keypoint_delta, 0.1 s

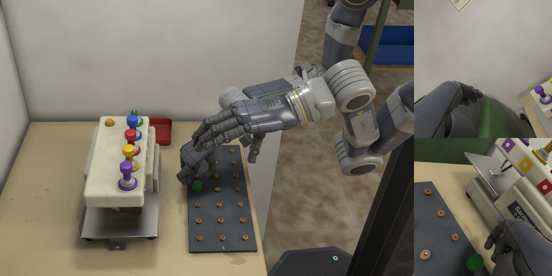R 6 854 903, 0 100 0, -87 1 -49, 21, tips 17 22 106, 17 72 108, 6 43 74, -10 40 66, -21 39 60. L 54 523 641, -47 88 -7, 87 47 13, 96, tips 15 12 123, 21 -106 124, 4 -106 125, -13 -107 122, -28 -104 102. Base. Camera 1661, 2 62 79, 100 -4 0

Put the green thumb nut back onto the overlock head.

R500503500496500497504500501t500500500i500500500m500500500r500500500l500500500 L500500500 B500500500
